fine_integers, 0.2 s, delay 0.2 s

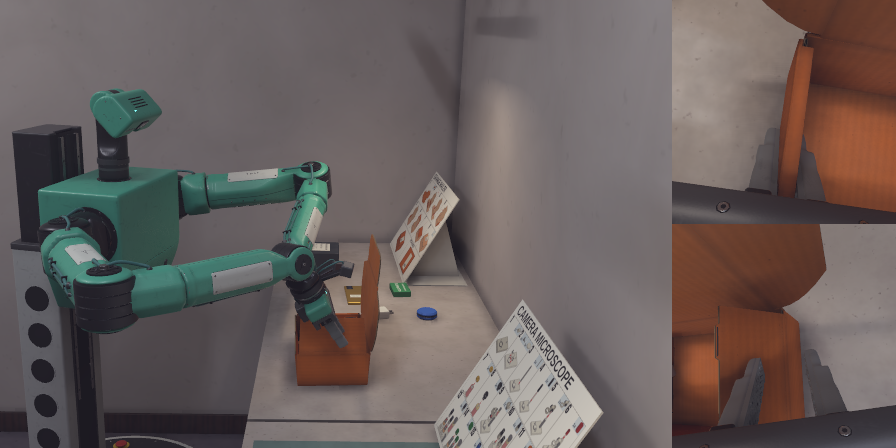R 661 -200 122, 41 35 -84, 37 -91 -20, 35. L 596 30 22, 47 14 -87, 26 -97 -2, 9. Base. Camera 968 -1652 757, -21 94 -26, 98 22 2
66097,-20007,12225,-27238,-4518,-6887,3495,59619,3030,2192,-29393,-3782,-7621,893,0,0,0

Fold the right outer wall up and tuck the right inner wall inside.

66895,-18082,10318,-28119,-4243,-7432,5972,59541,2886,2176,-29407,-3523,-7737,30,-4,0,-3
